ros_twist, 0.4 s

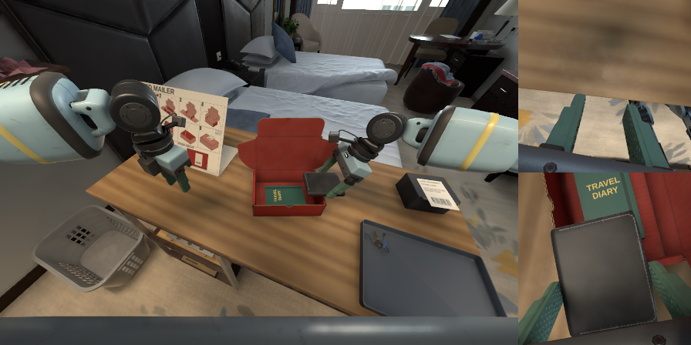R 531 -212 117, -1 40 -92, 100 -1 -1, 88. L 472 210 181, 0 0 -100, -48 -88 0, 40. Base. Head 0 47. Camera 186 0 529, 68 0 -73, 0 -100 0

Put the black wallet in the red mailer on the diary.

right_twist: {linear: {x: 0.017, y: 0.221, z: -0.004}, angular: {x: 0.00, y: 0.01, z: 0.03}}
right_gripper: {position: 0.083}
left_twist: {linear: {x: 0.000, y: 0.000, z: 0.000}, angular: {x: 0.00, y: 0.00, z: 0.00}}
left_gripper: {position: 0.040}
cmd_vel: {linear: {x: 0.000, y: 0.000}, angular: {z: 0.000}}
head: {pan: 0.00, tilt: 0.00}
